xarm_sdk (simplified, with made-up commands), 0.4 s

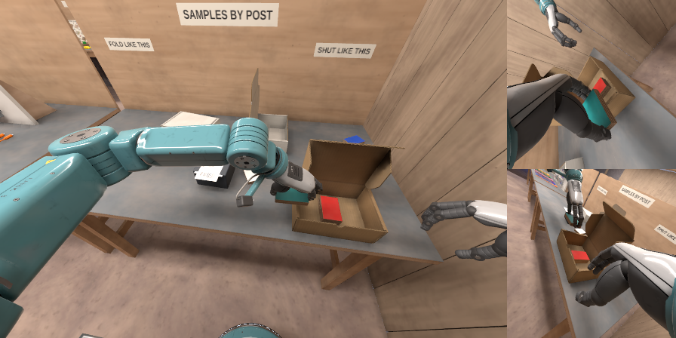R 388 -361 925, 0 25 -97, 71 68 18, 52, tips 15 13 124, 21 80 125, 4 80 125. L 469 -49 911, 33 2 -94, -4 100 1, 79, tips 15 -2 125, 21 -95 126, 4 -96 125. Base. Head 8 45. Camera 187 11 1273, 70 10 -71, 14 -99 0
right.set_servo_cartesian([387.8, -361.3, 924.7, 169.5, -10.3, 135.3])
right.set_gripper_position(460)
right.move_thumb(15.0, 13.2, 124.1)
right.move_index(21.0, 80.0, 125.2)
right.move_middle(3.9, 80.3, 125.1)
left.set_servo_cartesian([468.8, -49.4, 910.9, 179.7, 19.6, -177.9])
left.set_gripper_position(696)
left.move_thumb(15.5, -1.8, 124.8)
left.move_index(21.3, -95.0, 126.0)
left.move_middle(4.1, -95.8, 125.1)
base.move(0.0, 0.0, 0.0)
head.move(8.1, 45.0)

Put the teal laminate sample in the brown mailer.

right.set_servo_cartesian([388.0, -361.3, 924.4, 169.4, -10.3, 135.3])
right.set_gripper_position(462)
right.move_thumb(14.9, 13.4, 124.1)
right.move_index(21.0, 80.3, 125.2)
right.move_middle(3.9, 80.0, 125.1)
left.set_servo_cartesian([482.7, -147.9, 901.8, 179.6, 19.9, -181.3])
left.set_gripper_position(565)
left.move_thumb(17.1, -38.3, 120.8)
left.move_index(20.9, -72.3, 126.4)
left.move_middle(4.1, -82.2, 124.4)
